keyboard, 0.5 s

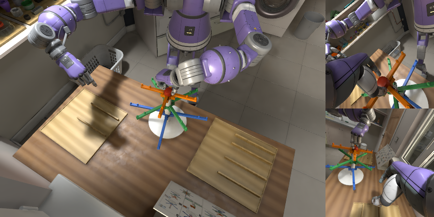R -303 602 497, 25 97 7, 63 -10 -77, 29, tips 15 16 125, 15 77 125, 6 43 74, -10 40 66. L 16 622 465, 0 100 1, 73 1 -69, 22, tips 14 -20 124, 15 -71 125, 7 -44 69, -10 -41 61. Base. Camera 918, -1 86 51, 100 1 0

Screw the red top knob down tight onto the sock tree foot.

L> r4 q8 z2 thumb 0 -2 0 index 0 -2 0 middle 0 -1 3 ring 0 0 2
